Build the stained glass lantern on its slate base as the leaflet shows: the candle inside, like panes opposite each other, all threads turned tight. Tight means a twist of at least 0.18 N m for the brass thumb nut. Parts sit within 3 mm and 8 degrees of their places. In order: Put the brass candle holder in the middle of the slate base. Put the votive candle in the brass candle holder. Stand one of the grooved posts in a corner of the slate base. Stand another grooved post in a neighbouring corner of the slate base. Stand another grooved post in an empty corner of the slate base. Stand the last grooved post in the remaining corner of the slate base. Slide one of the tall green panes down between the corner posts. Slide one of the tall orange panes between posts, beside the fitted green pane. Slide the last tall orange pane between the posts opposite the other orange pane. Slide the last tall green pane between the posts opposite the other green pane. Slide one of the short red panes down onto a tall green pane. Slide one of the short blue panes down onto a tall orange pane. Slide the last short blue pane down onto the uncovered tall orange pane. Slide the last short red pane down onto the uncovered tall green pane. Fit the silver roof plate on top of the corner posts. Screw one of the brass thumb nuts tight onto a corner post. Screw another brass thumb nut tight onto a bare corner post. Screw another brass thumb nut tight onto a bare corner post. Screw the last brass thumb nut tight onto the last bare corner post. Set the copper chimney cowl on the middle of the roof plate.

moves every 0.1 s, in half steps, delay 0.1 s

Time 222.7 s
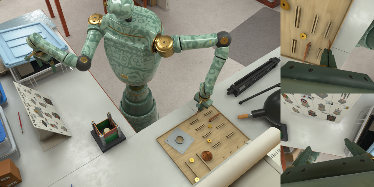C550 R344758518499600500413500549110e408732501 L581817476500600500427500569002e605705512

L375468471500464500500e501540454
L375468471500464500500
L375468471500462500500
L375468471501462502500
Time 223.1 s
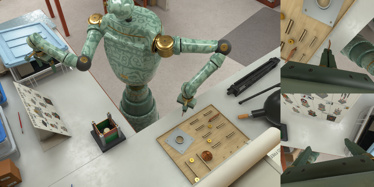C550 R344757518499600500413500549110e408732501 L554810470500600500411500546002e604714498

L375468471501464502500
L375468471500464500500
L375468471500462500500
L375466471498462501500
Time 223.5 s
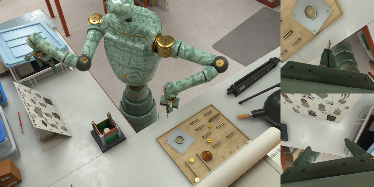C550 R344758518499600500413500549110e408732501 L527803463500600500402500520002e590721470

L375466471498462501500
L373468472501462502500e384502402
L373468472501464502500e380496417
L375466471500464500500
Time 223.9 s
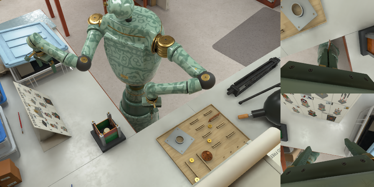C550 R344758518499600500413499549110e408732501 L500796457500600500400500491002e566721448

L375466471498462501500
L376468472499464503500
L376468472499464503500
L377470471498464501500
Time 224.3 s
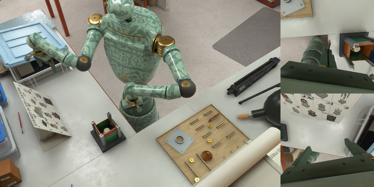C550 R344758518499600500413500549110e408732501 L472789451500600500407500464002e540721440

L391476474498468501500
L411486478498474501500
L448506487499484503500
L481520493
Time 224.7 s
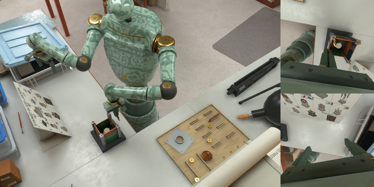C550 R344758518499600500413500549110e408732501 L450785447500600501417501445002e522722439

L499522496498498501500
L502514499
hold
L502502499
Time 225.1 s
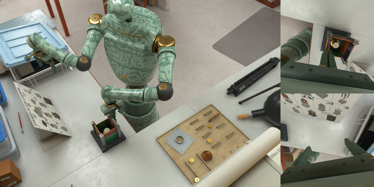C550 R344758518500600500413500549110e408732501 L449789446500600500418500443002e521724439

hold
hold
hold
hold
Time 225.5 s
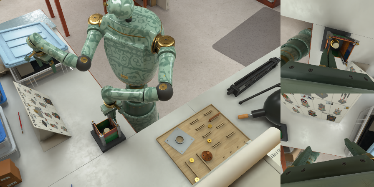C550 R344758518500600500413500549110e408732501 L450789446500600500418500443002e521724439

hold
L499510503
L501522504500502500500
L499524503
L500520500
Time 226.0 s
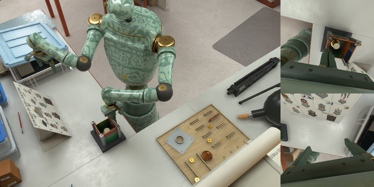C550 R344758518500600500413500549110e408732501 L449793446500600500417500444002e521726439

L501516502
L501514502
L500508500
L500502500
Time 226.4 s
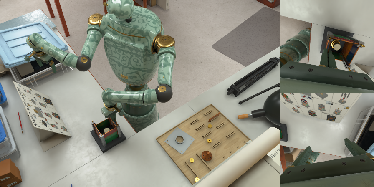C550 R344758518500600500413500549110e408732501 L449796446500600500417500444002e521728440

hold
hold
L501516502
L501532502501500502500
L501536502
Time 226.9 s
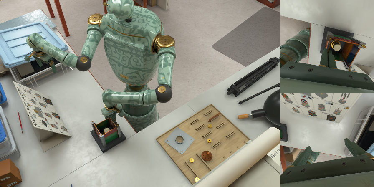C550 R344758518500600500413500549110e408732501 L449799446499600500417500444002e521730440

L500532500
L501526502
L501516502
L500508500
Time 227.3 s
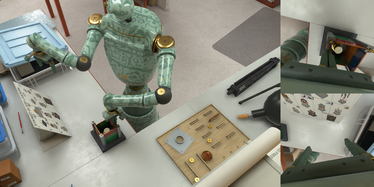C550 R344758518500600500413500549110e408732501 L449805446499600501417500444002e520733441

hold
hold
L501500502501500502524
hold
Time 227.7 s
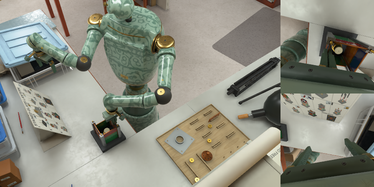C550 R344758518500600500413500549110e408732501 L449805446499600501417499444010e520734441

hold
L500498500
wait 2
L500482500
L501462502
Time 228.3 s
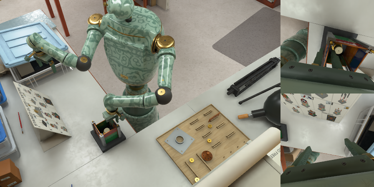C550 R344758518500600500413500549110e408732501 L449805446498600501417499444026e521733441

L504446502
L516440502500504500500
L553450508499514498500
L592468515499526498500e584464497
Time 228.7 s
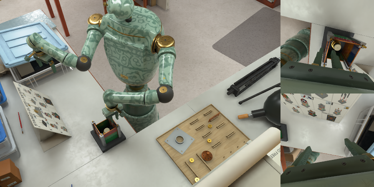C550 R344758518500600500413500549110e408732501 L452794446498600500416499446026e527726439

L616492519500532500500
L627510521502536499500
L630518522502536499500
L631518520502536499500
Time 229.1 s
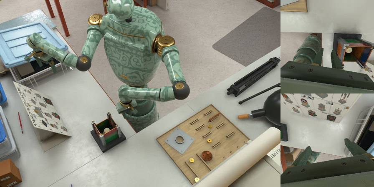C550 R344758518500600500413500549110e408732501 L477793450498600500405498468026e552723443

L630518522499536498500
L631520523499538498500
L631520523502538499500
L630518522502536499500
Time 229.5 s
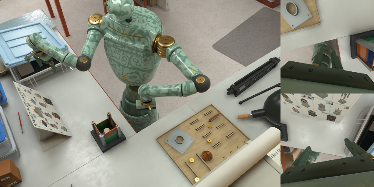C550 R344758518500600500413500549110e408731501 L505797454498600500400498495026e578721457

L630518522499536498500
L630518522499536498500
L630518522501536497500
L627518521499536498500e559482631
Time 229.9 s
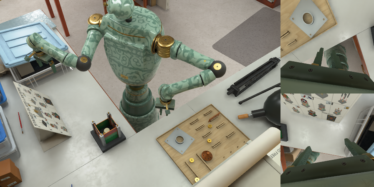C550 R344758518500600500413500549110e408731501 L533801458499600500402499522026e599718484

L629518520499536498500e543480630
L630518522500536500500
L629518520500536500500
L626516519499536498500e505466576
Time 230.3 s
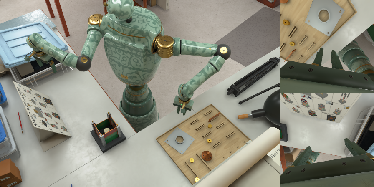C550 R344758518500600500413500549110e408731501 L561805462499600500412499547026e605712509

L629516520501536497500e501470559
L630518522499536498500e498474547
L629518520499538498500e497480536
L624518520500536500500e498490523
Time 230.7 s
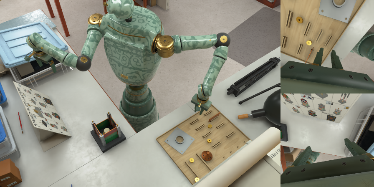C550 R344758518500600500413500549110e408732501 L588809467499600500427500569026e605707520

L606520518500530500500e499502510
L584522514499524498500e501510502
L548526507499516498500e502518496
L518526502
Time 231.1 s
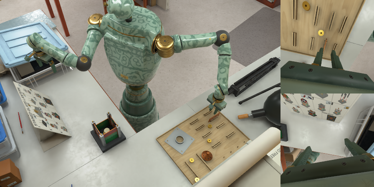C550 R344757518500600500413500549110e408731501 L609814470499600500443500582026e605708521

L503518501
L500510500
hold
L500502500
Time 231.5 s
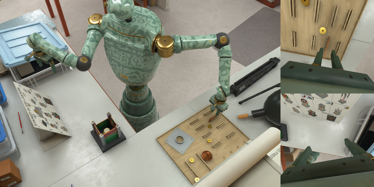C550 R344758518500600500413500549110e408732501 L610818470499600500444500583026e606710520

hold
hold
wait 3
L497500499
hold
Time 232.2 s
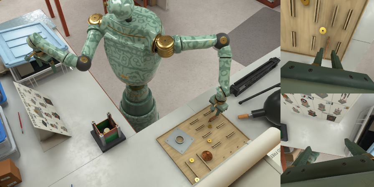C550 R344758518500600500413500549110e408732501 L610818470499600499444500583026e606710519

hold
hold
L500514500
L500530500
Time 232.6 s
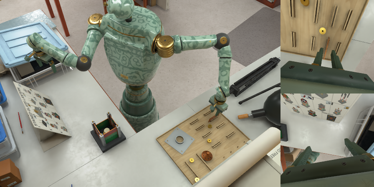C550 R344758518500600500413500549110e408732501 L610819470499600499444500583026e606711519

L499546498
L500554500
L500546500
L500532500
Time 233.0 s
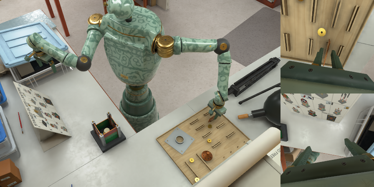C550 R344758518500600500413500549110e408732501 L610830469499600500444500583026e606717513

L498516501
Le500506500
hold
hold
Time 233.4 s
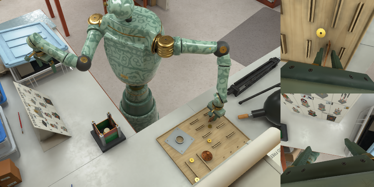C550 R344758518500600500413500549110e408732501 L610832469499600499444500583026e606718512

L501498502500500500474
hold
hold
hold
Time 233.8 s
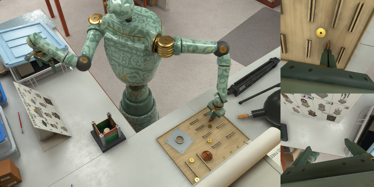C550 R344758518500600500413500549110e408732501 L610832469499600499444500583002e606718512

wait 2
L500482500
L494464499
L472452497e501472519
L441448494e499470517
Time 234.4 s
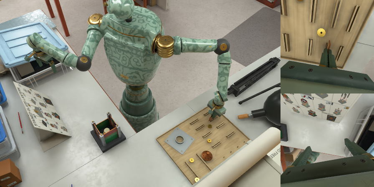C550 R344757518499600500413500549110e408732501 L607825469499600499444500583002e606714515

L408456492e498476501
L383468487e498490482
L370474486e499498474
L370474486e498510461
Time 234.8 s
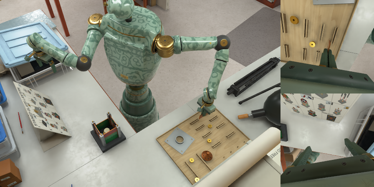C550 R344758518499600500413500549110e408732501 L584817467500600499444500583002e606711513

L370472486e497518452
L370472486e494520437
L371472487e486526421
L373472486e478526406
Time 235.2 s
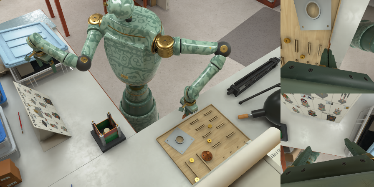C550 R344758518499600500413500549110e408732501 L556811464500600499444501583002e604715500

L371472487e464528389
L373472486e451524379
L372472485
L370472486
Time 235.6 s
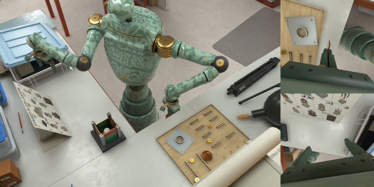C550 R344758518499600500413500549110e408732501 L529805461500600499444500583002e593720474

L371472487e396512380
L371472487e385500389
L373472486e380500407
L373472486e375502425
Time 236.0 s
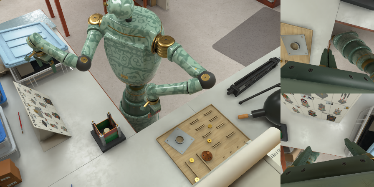C550 R344758518499600500413500549110e408732501 L501799458500600499444500583002e569722451

L371472487
L370472486
L371472487
L373472486
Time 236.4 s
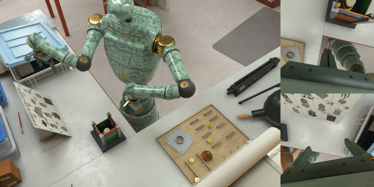C550 R344758518499600500413500549110e408732501 L473794455500600500444500583002e542721440

L372472485
L370472486
L373472486
L376472484
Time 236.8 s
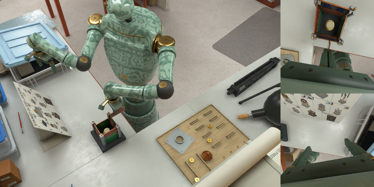C550 R344758518499600500413500549110e408732501 L445788453500600501444500583002e515720440

L389480485
L410490488498500501500
L446508491
L479522494
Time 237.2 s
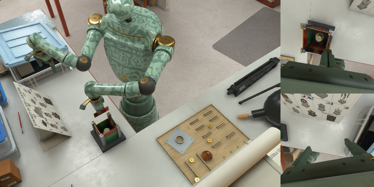C550 R344758518500600500413500549110e408732501 L426786451500600501444500583002e497719445

L499522496
L502512496
L502506499
hold
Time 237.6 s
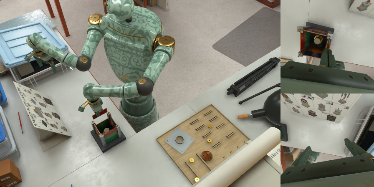C550 R344758518500600500413500549110e408732501 L425789451500600500444500583002e497721445

hold
hold
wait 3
L500510500
L497522499
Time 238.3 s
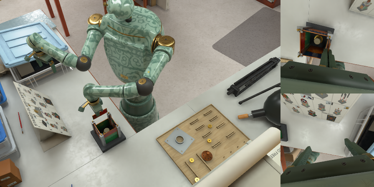C550 R344758518500600500413500549110e408732501 L425790451500600500444500583002e496722445

L498524501
L498518501
L501516502
L501514502
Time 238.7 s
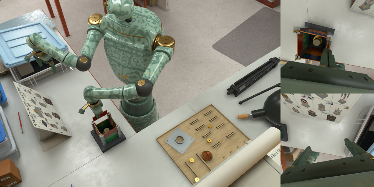C550 R344758518500600500413500549110e408732501 L425795451500600500444500583002e496724446

L500508500
hold
hold
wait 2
L501516502
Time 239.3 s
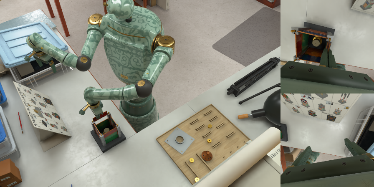C550 R344758518500600500413500549110e408732501 L425796451500600500444500583002e496725446

L501532502
L501536502
L502532499
L500526500
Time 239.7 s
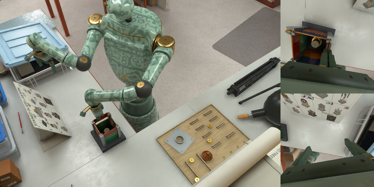C550 R344758518500600500413500549110e408732501 L425802451500600500444500583002e495730447

L500516500
hold
L501502502
hold
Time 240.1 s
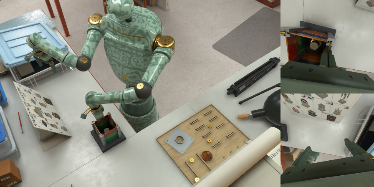C550 R344758518500600500413500549110e408732501 L425805450500600500444500583002e495731447

hold
L501500502502500499540
L501500502502500499540
L500498500500500500540
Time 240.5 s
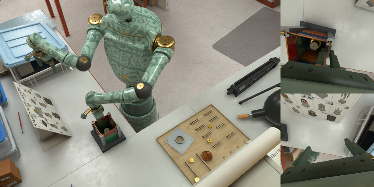C550 R344758518500600500413500549110e408732501 L425806450500600501444499583042e495731447

L500498500500500500532
hold
hold
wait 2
L501482502
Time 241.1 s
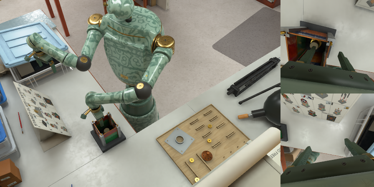C550 R344758518500600500413500549110e408732501 L425805450500600501444499583074e495731447

L501462502
L503444501
L511434498
L539428493
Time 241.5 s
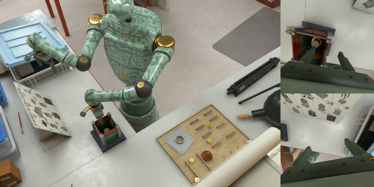C550 R344758518500600500413500549110e408732501 L425797450500600501444499583074e497724445

L571434491
L602468487
L620504485500502500500
L628526482
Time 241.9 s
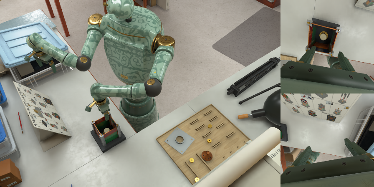C550 R344758518500600500413500549110e408732501 L442787448499600500444500583074e517718439

L629534484
L629536484
L629536484
L626534483
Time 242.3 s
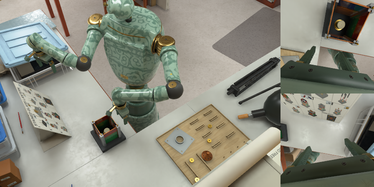C550 R344758518500600500413500549110e408731501 L469793444499600500444500583074e543721440

L626534483
L626534483
L624532484
L625534486
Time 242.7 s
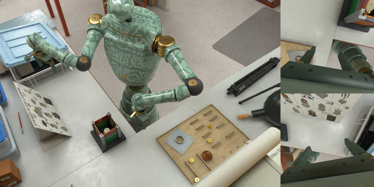C550 R344758518500600500413500549110e408731501 L496801439499600500444500583074e567722450

L624532484
L625532482
L625532482
L624534484
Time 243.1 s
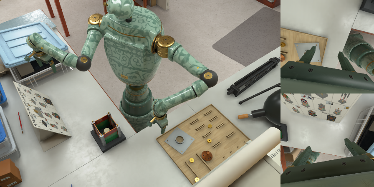C550 R344758518500600500413500549110e408731501 L523808435499600500445500583074e585722464

L621534484
L602534487
L577532489
L546530493
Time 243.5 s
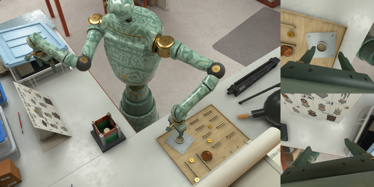C550 R344757518500600500413500549110e408731501 L547816432499600500444500583074e592721473

L518526498
L503520501
L499510503
L498504501
